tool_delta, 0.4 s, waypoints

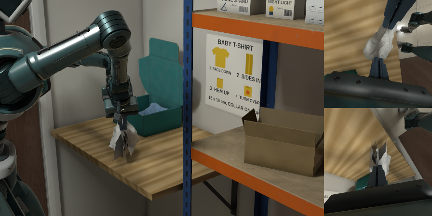R -145 601 1619, -1 89 45, -99 7 -15, 2. L -162 599 1716, 9 99 -7, -98 8 -20, 2. Base. Camera 754, 0 31 95, 100 1 0

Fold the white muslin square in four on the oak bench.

R492516495490500497498 L495517492492500497499 B500500500
